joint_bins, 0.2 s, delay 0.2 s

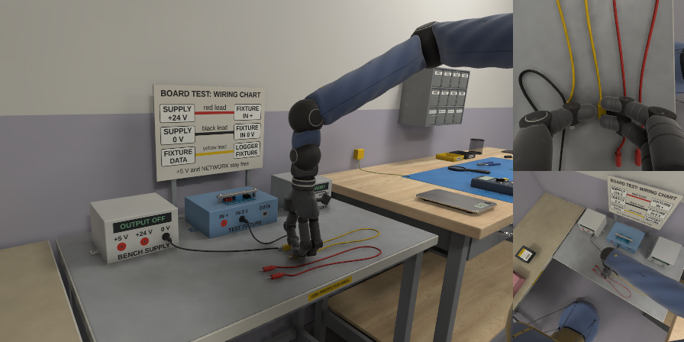R joints 99 41 -123 114 -62 -4 5, 662 -228 14, 0 1 -100, -91 42 0, 4, tips 0 -14 159, 15 12 160, -15 12 160. Torso joints 767. Base. Camera 146 471 437, 68 -69 -23, -71 -70 3

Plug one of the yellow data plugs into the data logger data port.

127 133 129 130 133 126 125 8 128 127 128 128 129 128 128 129 129 128 128 128 128
